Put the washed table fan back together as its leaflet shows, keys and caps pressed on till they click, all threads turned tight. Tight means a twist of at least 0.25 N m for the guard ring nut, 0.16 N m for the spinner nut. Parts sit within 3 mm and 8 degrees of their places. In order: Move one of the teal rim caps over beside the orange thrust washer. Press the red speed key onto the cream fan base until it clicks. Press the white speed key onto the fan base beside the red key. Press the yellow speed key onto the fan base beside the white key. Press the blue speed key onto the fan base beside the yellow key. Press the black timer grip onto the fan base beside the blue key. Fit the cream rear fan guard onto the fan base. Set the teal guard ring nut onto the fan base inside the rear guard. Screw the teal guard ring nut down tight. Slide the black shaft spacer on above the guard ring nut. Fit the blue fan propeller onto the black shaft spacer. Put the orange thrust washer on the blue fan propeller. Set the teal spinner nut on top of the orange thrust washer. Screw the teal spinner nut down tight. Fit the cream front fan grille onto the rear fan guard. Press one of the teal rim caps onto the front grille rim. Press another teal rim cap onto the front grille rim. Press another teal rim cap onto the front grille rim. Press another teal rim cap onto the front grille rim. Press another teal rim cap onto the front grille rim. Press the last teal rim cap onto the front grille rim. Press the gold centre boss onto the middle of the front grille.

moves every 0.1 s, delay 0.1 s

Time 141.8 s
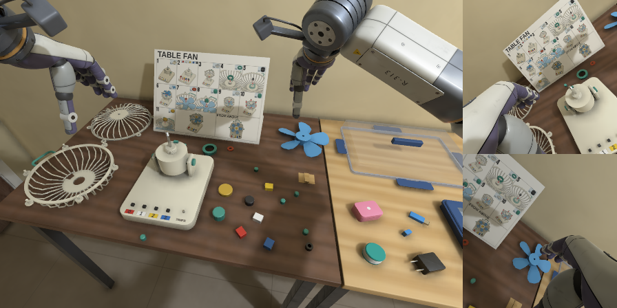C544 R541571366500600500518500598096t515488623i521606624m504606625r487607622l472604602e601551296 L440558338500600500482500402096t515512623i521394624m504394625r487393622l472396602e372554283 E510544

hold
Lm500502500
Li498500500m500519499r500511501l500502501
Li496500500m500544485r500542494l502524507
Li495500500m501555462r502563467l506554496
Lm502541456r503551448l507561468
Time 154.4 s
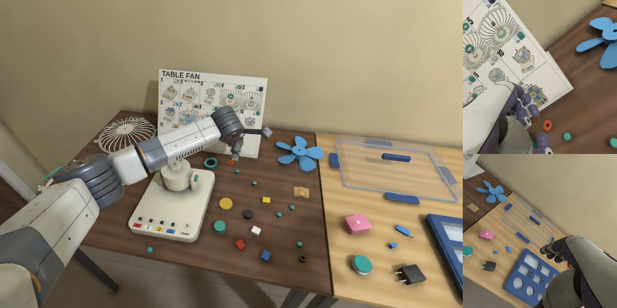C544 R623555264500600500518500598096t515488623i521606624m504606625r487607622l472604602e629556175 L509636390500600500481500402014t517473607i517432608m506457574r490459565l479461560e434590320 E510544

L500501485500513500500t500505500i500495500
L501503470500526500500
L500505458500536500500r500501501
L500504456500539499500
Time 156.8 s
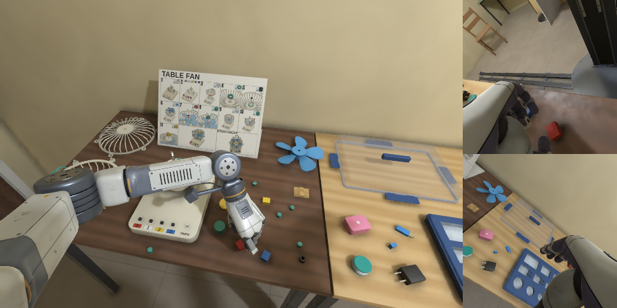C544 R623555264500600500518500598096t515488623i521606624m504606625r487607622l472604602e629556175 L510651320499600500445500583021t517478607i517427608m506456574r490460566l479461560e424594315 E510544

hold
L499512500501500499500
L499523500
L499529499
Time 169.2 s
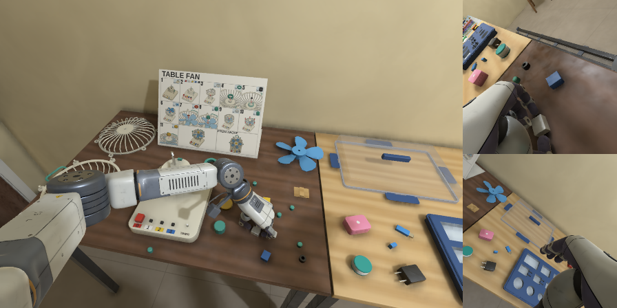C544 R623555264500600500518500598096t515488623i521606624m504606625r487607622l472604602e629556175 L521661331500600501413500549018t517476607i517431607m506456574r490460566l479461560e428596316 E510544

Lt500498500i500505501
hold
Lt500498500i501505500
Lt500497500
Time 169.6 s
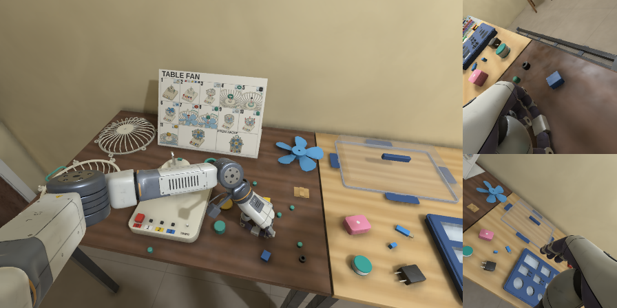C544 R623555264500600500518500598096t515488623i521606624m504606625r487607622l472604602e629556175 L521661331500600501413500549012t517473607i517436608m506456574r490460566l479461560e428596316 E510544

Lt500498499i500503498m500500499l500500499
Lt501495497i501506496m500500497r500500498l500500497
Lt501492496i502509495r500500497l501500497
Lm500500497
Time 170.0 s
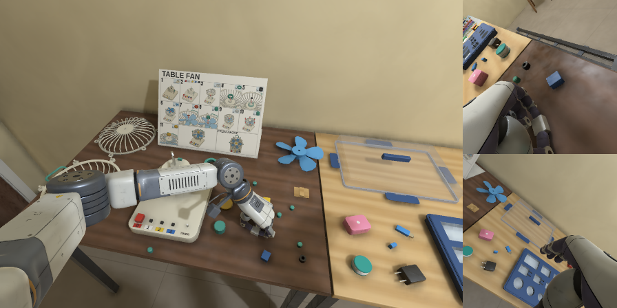C544 R623555264500600500518500598096t515488623i521606624m504606625r487607622l472604602e629556175 L521661331500600501413500549010t518472606i518437608m506456572r490460565l479461558e428596316 E510544

Lt500491497i502511496m500500497r500500497l501499498
Lm500500497r500500497l500500498
Lm500500497l500500498
Lt500491496m500500497r500500497l500500498
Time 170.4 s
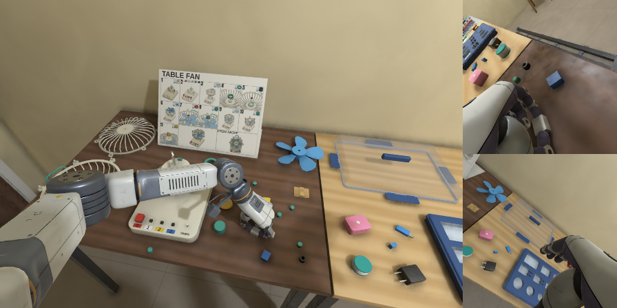C544 R623555264500600500518500598096t515488623i521606624m504606625r487607622l472604602e629556175 L521661331500600501413500549010t518471607i519437609m506456568r491460561l479461555e428596316 E510544

hold
L500495500500499500500m500500497r500499497l500499498
L500487500500497500500
L495478501500493500500
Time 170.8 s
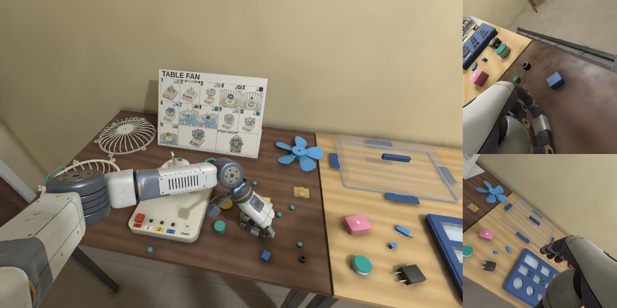C544 R623555264500600500518500598096t515488623i521606624m504606625r487607622l472604602e629556175 L521660331500600501412500548010t518471607i519437609m506456565r491460558l479460553e428596316 E510544

L485474501500489500500i501511494m500499498r499499499l500499499
L474476501500483500500
L467484501499477500500
L462490502499471500500r500499499l500499499
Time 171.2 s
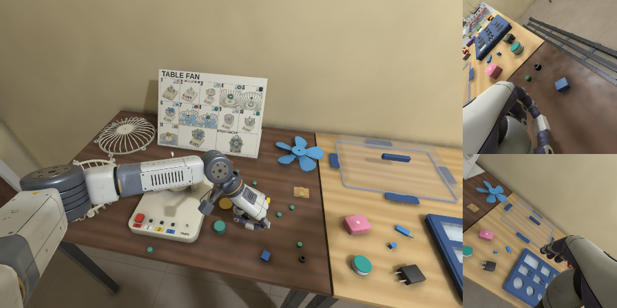C544 R623555264500600500518500598096t515488623i521606624m504606625r487607622l472604602e629556175 L513651331500600501404500529010t518471607i518437609m506455563r490459557l478459552e415591314 E510544

L457493502499466500500
L452493503500463500500
L448494503500463500500
L445494503500463500500e451484464
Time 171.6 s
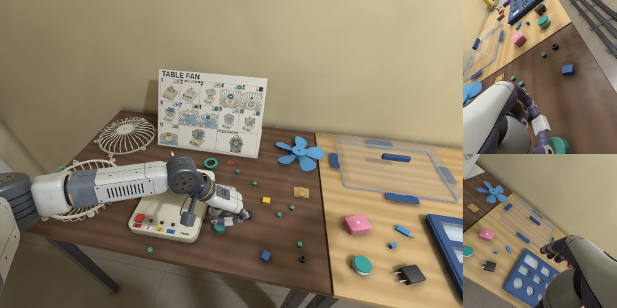C544 R623555264500600500518500598096t515488623i521606624m504606625r487607622l472604602e629556175 L496648332500600501401500484010t518471607i518437609m506455563r490458556l478458551e396587303 E510544

L443495503499464500500
L442495503499464500500
L441495503499464500500
L443495503500463500500
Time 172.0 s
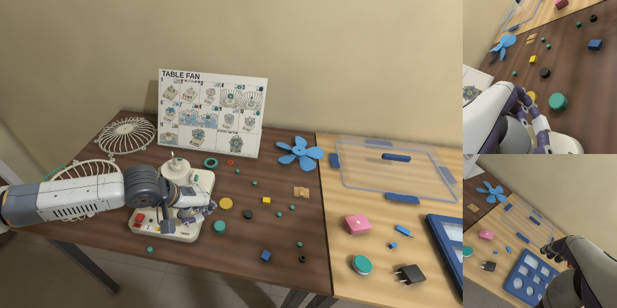C544 R623555264500600500518500598096t515488623i521606624m504606625r487607622l472604602e629556175 L477646334500600500416500446010t518471607i518437609m506455563r490458556l478458551e384582293 E510544

L446495503500463500500
L451496503500462500500
L456497503500462500500
L460500503500467500500
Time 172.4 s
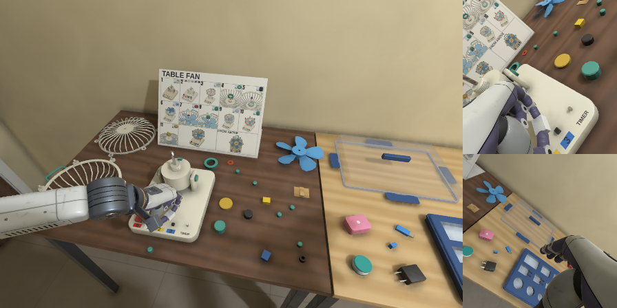C544 R623555264500600500518500598096t515488623i521606624m504606625r487607622l472604602e629556175 L456644335501600500456500410010t518471607i518437609m506455563r490458556l478458551e372575277 E510544

L461503503499477500500
L468509502499486500500
L481516501500490500500
L494517500500494500500
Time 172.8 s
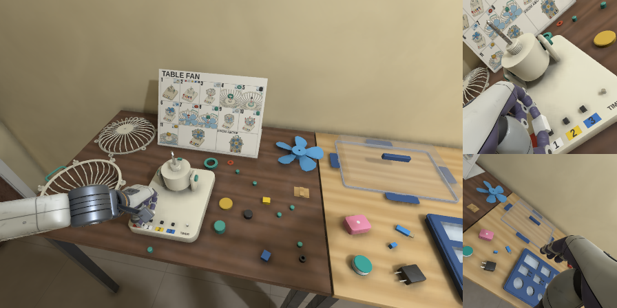C544 R623555264500600500518500598096t515488623i521606624m504606625r487607622l472604602e629556175 L444646336501600500477500403010t518471607i518437609m506455563r490458556l478458551e369571273 E510544

L500511500
L500504500500499501500
hold
hold
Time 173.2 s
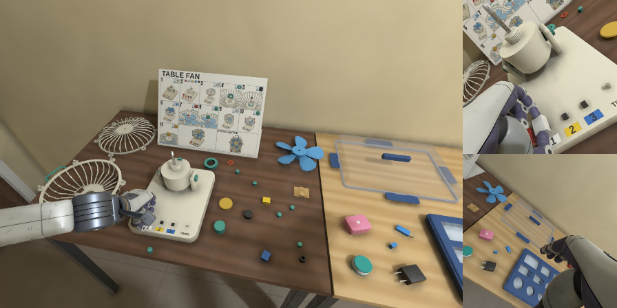C544 R623555264500600500518500598096t515488623i521606624m504606625r487607622l472604602e629556175 L443650336500600500482500402010t518471607i518437609m506455563r490458556l478458551e370573273 E510544

L500503501500501500500
L501507501
L501509501500501500500
L501507500500501500500
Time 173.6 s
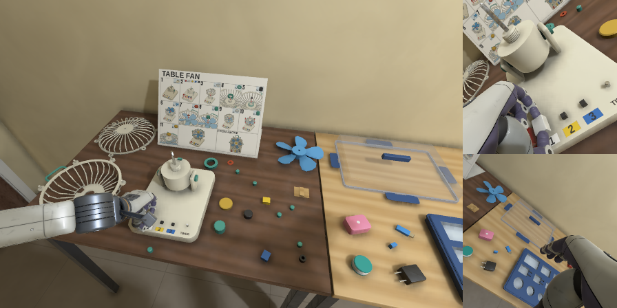C544 R623555264500600500518500598096t515488623i521606624m504606625r487607622l472604602e629556175 L444651336500600500481500402010t518471607i518437609m506455563r490458556l478458551e370574273 E510544

L500504500
hold
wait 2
L499503500t500487493i503515492r500499500
L499506500t500485492i503516491
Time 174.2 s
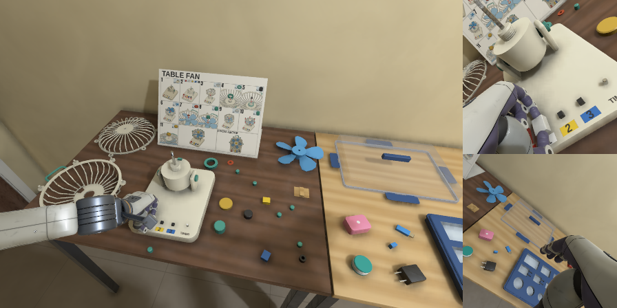C544 R623555264500600500518500598096t515488623i521606624m504606625r487607622l472604602e629556175 L444653336500600500480500402010t518471607i518437609m506455563r490458556l478458551e370575273 E510544

L500508500
L500510500
hold
hold
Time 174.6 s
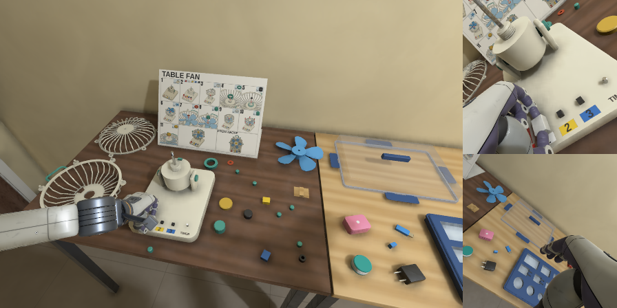C544 R623555264500600500518500598096t515488623i521606624m504606625r487607622l472604602e629556175 L443654337500600501480501402010t518471606i518437608m506455563r490457556l478458551e370575274 E510544

L500503501
L500498501
hold
L500498500
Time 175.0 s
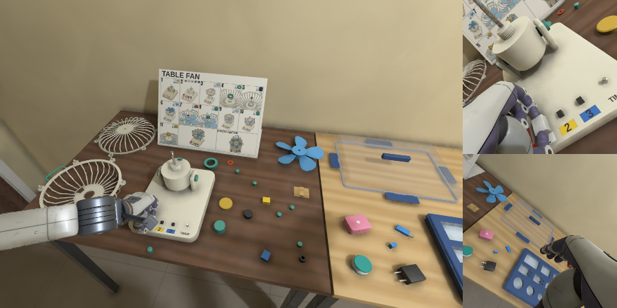C544 R623555264500600500518500598096t515488623i521606624m504606625r487607622l472604602e629556175 L444653336500600500480500402010t518471607i518437608m506455563r490457556l478458551e370575273 E510544

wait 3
Lt501492496i502509496
Lt500500499i500501500
Lt500502500i500498500
Lt499505501i499496500
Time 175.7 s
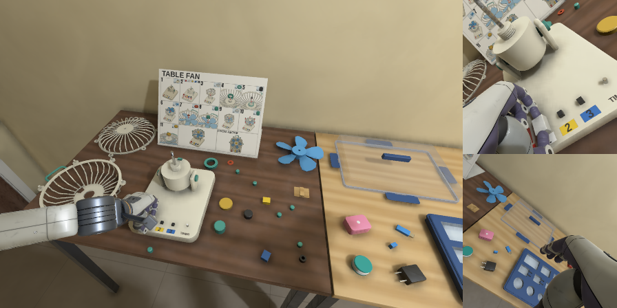C544 R623555264500600500518500598096t515488623i521606624m504606625r487607622l472604602e629556175 L444653336500600500480500402012t518472607i518436609m506455563r490457556l478458551e370575273 E510544

Lt499508500i499491499m500501503r500501502l500501501
Li499492499m500500506r500503503l501502504
Lt499502499i499495499m500500506r500502506l500501503
Lm500500506l501502505
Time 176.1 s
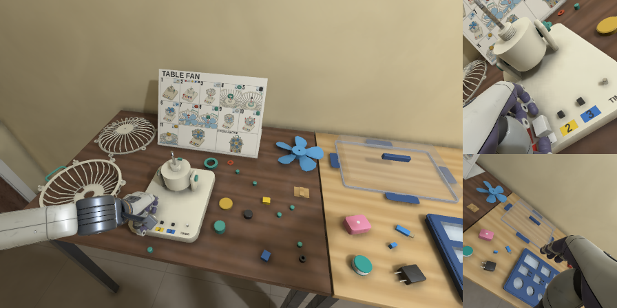C544 R623555264500600500518500598096t515488623i521606624m504606625r487607622l472604602e629556175 L444653336500600500480500402023t517480607i516427608m506456568r490460560l478459554e370575273 E510544

Li500501500m500501505r500500503l500500503
Lm500501504r500500502l500500503
Lr500500502l500500502
Lr500500502
Lm500500501r500500502
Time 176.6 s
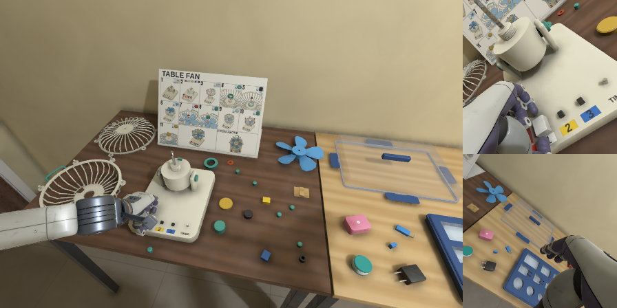C544 R623555264500600500518500598096t515488623i521606624m504606625r487607622l472604602e629556175 L444653336500600500480500402021t516478607i517428608m506457573r490460564l478460558e370575273 E510544

L500498500r500500502l500500501
L500489501
L501478501i500499500
L510473500500504500500l501501501
L523474498500509500500
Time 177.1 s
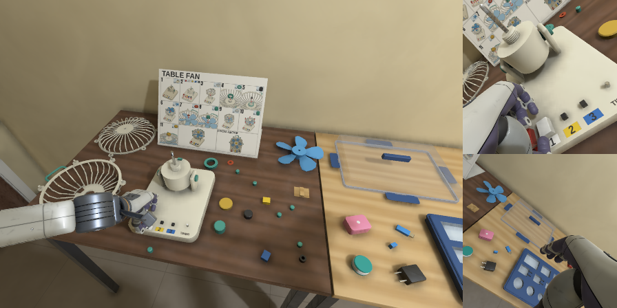C544 R623555264500600500518500598096t515488623i521606624m504606625r487607622l472604602e629556175 L444648336500600500480500402021t516478607i517428608m506457574r490460566l478460559e370572273 E510544

L538482497500518500500e508506516
L549492496500526500500e513512523
L556498496499529500500
L559500496499528500500
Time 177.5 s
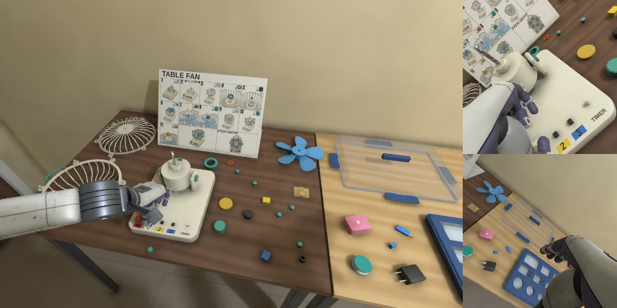C544 R623555264500600500518500598096t515488623i521606624m504606625r487607622l472604602e629556175 L456642335500600500461500408021t516478607i517427608m506457574r490460566l479461560e372575278 E510544

L559501498500526500500
L559501501500526499500
L558501506500525499500
L559501510500525499500
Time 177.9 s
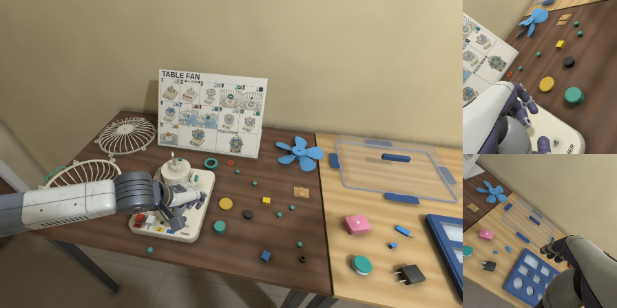C544 R623555264500600500518500598096t515488623i521606624m504606625r487607622l472604602e629556175 L480643334500600499428500430021t516478607i517427608m506457574r490460566l479461560e386585294 E510544

L558501514500525500500e544509541
L556500518500525500500
L554500523500525500500
L552501526500525499500
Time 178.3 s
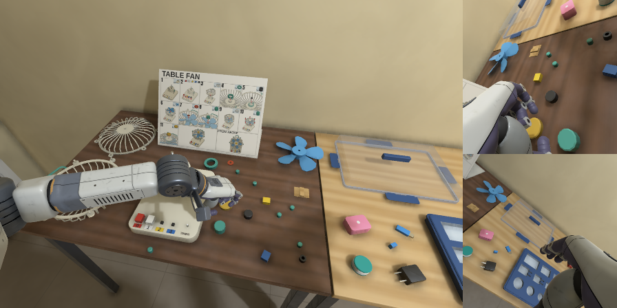C544 R623555264500600500518500598096t515488623i521606624m504606625r487607622l472604602e629556175 L502643340500600499410499457021t516478607i517427608m506457574r490460566l479461560e404588309 E510544

L551502529501526499500
L551502531501527499500
L549505531501527500500
L545508529500525500500
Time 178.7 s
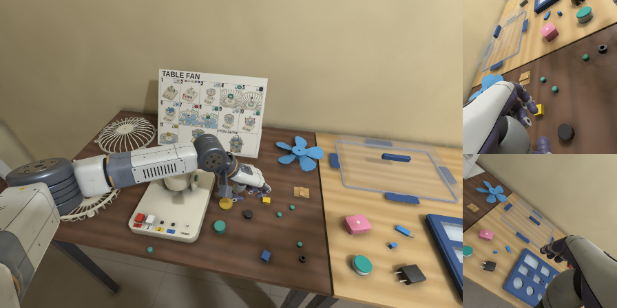C544 R623555264500600500518500598096t515488623i521606624m504606625r487607622l472604602e629556175 L519643349500600499401500485021t516478607i517427608m506457574r490460566l479461560e420588317 E510544

L532516520500521500500
L518522511501516499500
L505519504501509499500
hold
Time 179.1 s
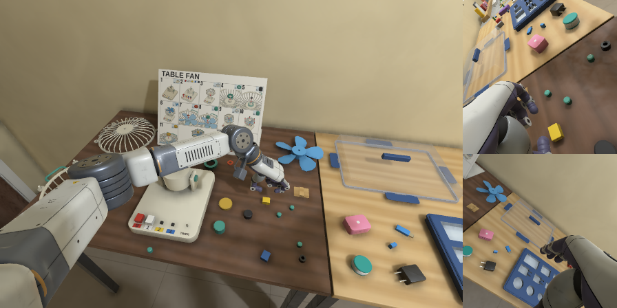C544 R623555264500600500518500598096t515488623i521606624m504606625r487607622l472604602e629556175 L532650357500600499401500516021t516478607i517427608m506457574r490460566l479461560e442591320 E510544

hold
hold
hold
L500511500
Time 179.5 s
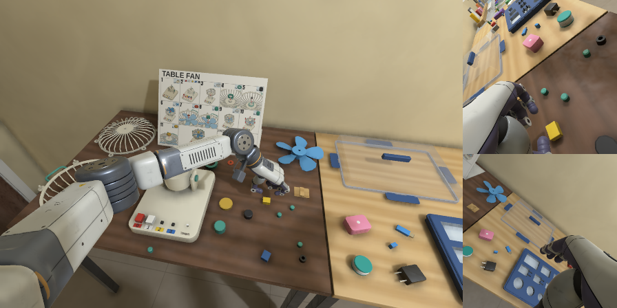C544 R623555264500600500518500598096t515488623i521606624m504606625r487607622l472604602e629556175 L532651357500600499401500517021t516478607i517427608m506457574r490460566l479461560e442591320 E510544

L500522499501500501500
L500528499
L500524499
L500516500
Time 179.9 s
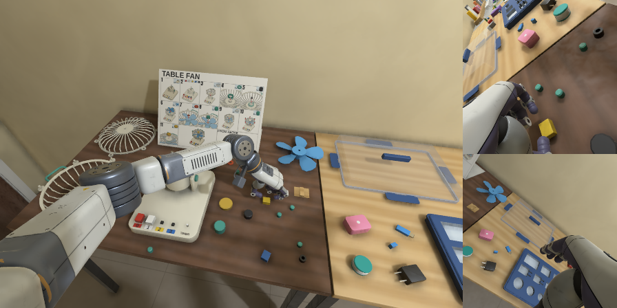C544 R623555264500600500518500598096t515488623i521606624m504606625r487607622l472604602e629556175 L532658357499600500401499517021t516478607i517427608m506457574r490460566l479461560e444595318 E510544

L500507500
hold
Lt501495500i501505500
hold
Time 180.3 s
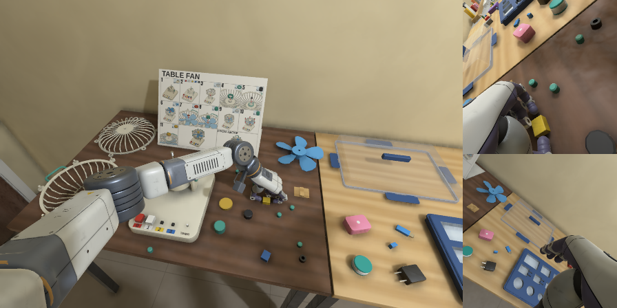C544 R623555264500600500518500598096t515488623i521606624m504606625r487607622l472604602e629556175 L532661357499600500401499517021t516478607i517427608m506457574r490460566l479461560e445596318 E510544

Li501505500
Li500505500
Lt500499500i500505500
Lt500499500i500505500
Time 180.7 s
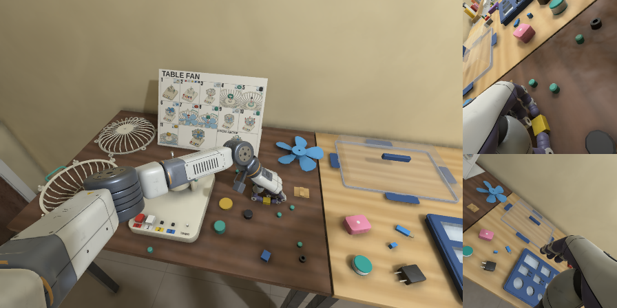C544 R623555264500600500518500598096t515488623i521606624m504606625r487607622l472604602e629556175 L532661357499600500401499517013t517473607i517434608m506457574r490460566l479461560e445596318 E510544

Lt500497500i501505500
Lt500499499i500502499
Lt500495498i501505497m500500497r500500497l500500498
Lt501492496i502508495
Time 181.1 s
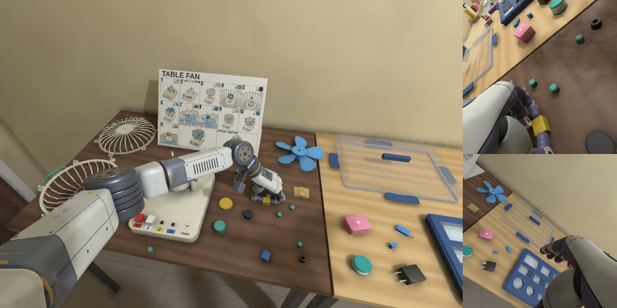C544 R623555264500600500518500598096t515488623i521606624m504606625r487607622l472604602e629556175 L532661357499600500401499517011t517473607i518437608m506457574r490460566l479461560e445596318 E510544

Lm500500497r500500497l501500497
Lt501490496i502510495m500500497r500500497l501499497
Li501511495m500500497r500500497
Lt500491496m500500497r500500497l500500498
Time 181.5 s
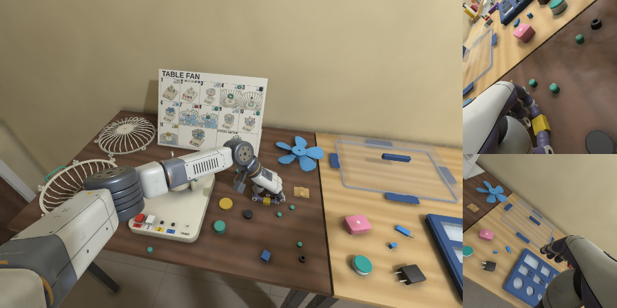C544 R623555264500600500518500598096t515488623i521606624m504606625r487607622l472604602e629556175 L532661357499600500401499517010t518471606i519437608m507457571r490460562l479461557e445596318 E510544

Lm500500497r500500497l500500498
hold
L500495500m500500497r500499497l500499498
L500486500e495491504
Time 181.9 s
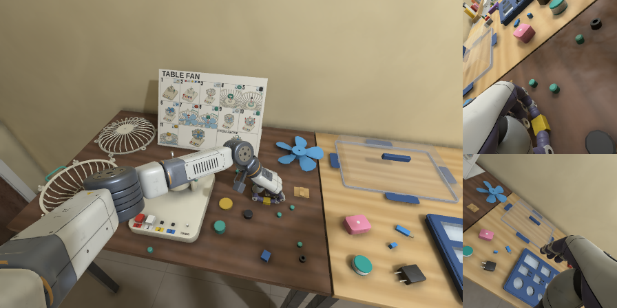C544 R623555264500600500518500598096t515488623i521606624m504606625r487607622l472604602e629556175 L532661357499600500401499517010t518471607i518437608m507457567r491460559l479460554e445596318 E510544

L494477499e486487505
L483472496m500499498r499499499l500499499e474486504
L471475492500494500500e458489499
L463481490500483500500e446490494
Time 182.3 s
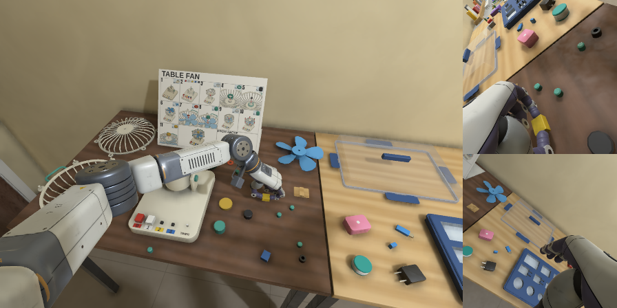C544 R623555264500600500518500598096t515488623i521606624m504606625r487607622l472604602e629556175 L530654356499600500401499517010t518471607i518437608m507456564r490459557l479459552e440592320 E510544

L456488487499472500500m500499499r500499499l500499499
L450490485499465500500
L447490484499464499500
L445490483500465499500
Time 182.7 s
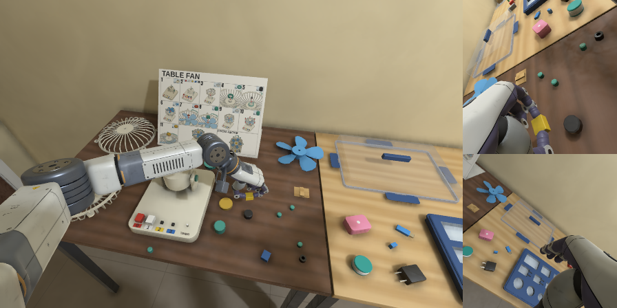C544 R623555264500600500518500598096t515488623i521606624m504606625r487607622l472604602e629556175 L515648352499600500401499487010t518471607i518437608m507455563r490458556l478458551e418589316 E510544

L443490483499466499500
L442491482499467500500
L443491483499468500500
L443492483500468500500
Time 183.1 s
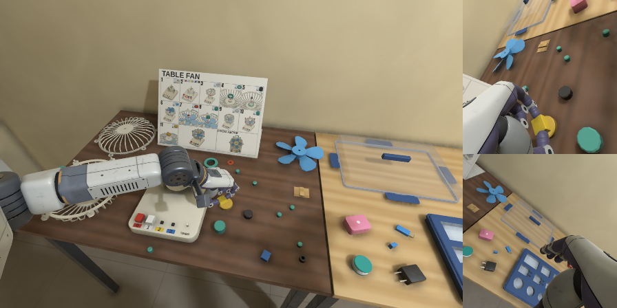C544 R623555264500600500518500598096t515488623i521606624m504606625r487607622l472604602e629556175 L493644346500600500416500445010t518471607i518437608m507455563r490458556l478458551e396586304 E510544

L444492484500467500500
L445493484499464500500
L448494485499463500500
L452497486499464500500
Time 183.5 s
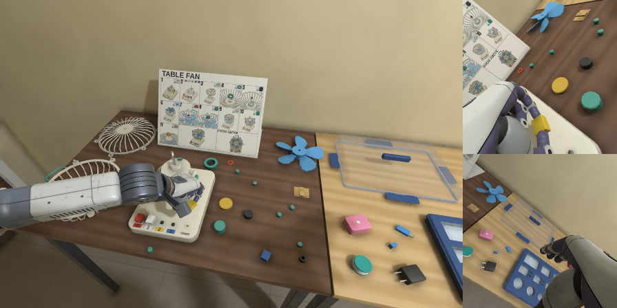C544 R623555264500600500518500598096t515488623i521606624m504606625r487607622l472604602e629556175 L470641339501600500452500412010t518471607i518437608m507455563r490458556l478458551e379581286 E510544

L458504488500473501500
L463514489500485501500
L473522492
L485526496499499500500e496496493
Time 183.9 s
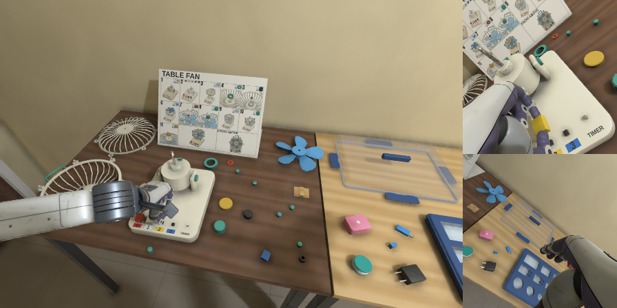C544 R623555264500600500518500598096t515488623i521606624m504606625r487607622l472604602e629556175 L454643335500600500481501402010t518471607i518437608m507455563r490458556l478458551e373577278 E510544

L496521499
L500512501
hold
hold
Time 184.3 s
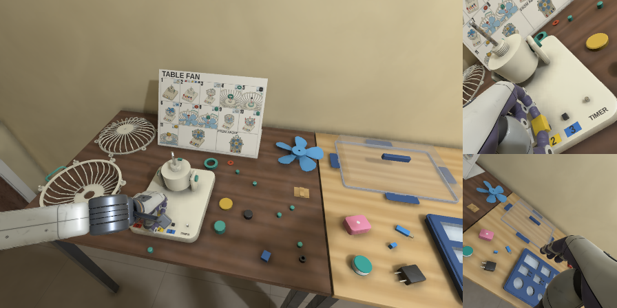C544 R623555264500600500518500598096t515488623i521606624m504606625r487607622l472604602e629556175 L452650334501600500481500402010t518471607i518437608m507455563r490458556l478458551e373578278 E510544

L500500499
hold
L500503500500502500500
L501506500500503500500
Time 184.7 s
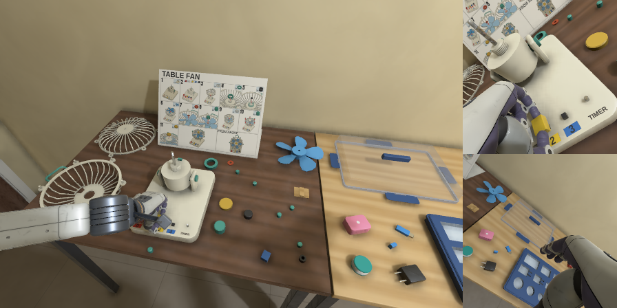C544 R623555264500600500518500598096t515488623i521606624m504606625r487607622l472604602e629556175 L452650334501600500481500402010t518471607i518437608m507455563r490458556l478458551e373578278 E510544

L500508500500503500500
L501507500
hold
L500503500
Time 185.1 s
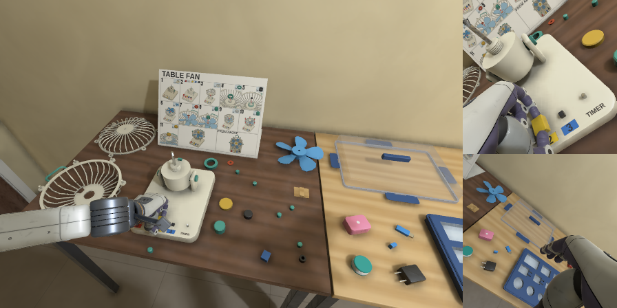C544 R623555264500600500518500598096t515488623i521606624m504606625r487607622l472604602e629556175 L452653334501600500478500402010t518471607i518437608m507455563r490458556l478458551e373579278 E510544

hold
L500500500
hold
L500501500t500487494i503515492r500499500
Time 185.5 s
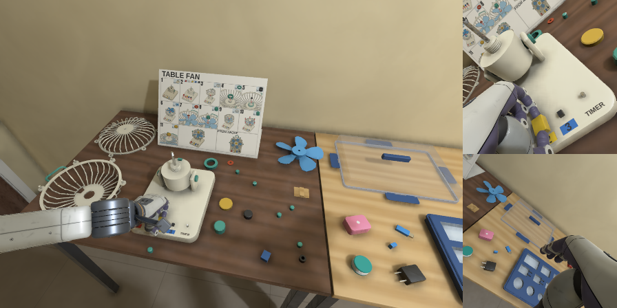C544 R623555264500600500518500598096t515488623i521606624m504606625r487607622l472604602e629556175 L452653334501600500478500402010t518471607i518437608m507455563r490458556l478458551e373579278 E510544

L500504500t500485493i503517491
L500507500
L500509500
L500510500
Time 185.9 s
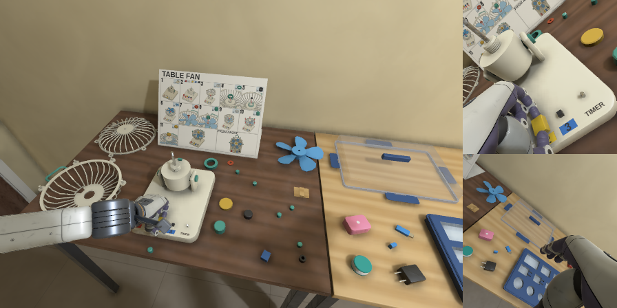C544 R623555264500600500518500598096t515488623i521606624m504606625r487607622l472604602e629556175 L452653334501600500478500402010t517471607i518437608m507455563r490457556l478458551e373579278 E510544

hold
L500506500
L500500500t501484493
L500498500
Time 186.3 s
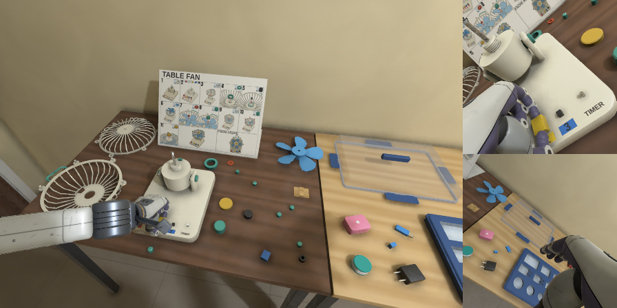C544 R623555264500600500518500598096t515488623i521606624m504606625r487607622l472604602e629556175 L452654335501600500478501402010t517471606i518437608m507455563r490457556l478458551e374579278 E510544

L500498500
hold
hold
Lt501491496i502509496
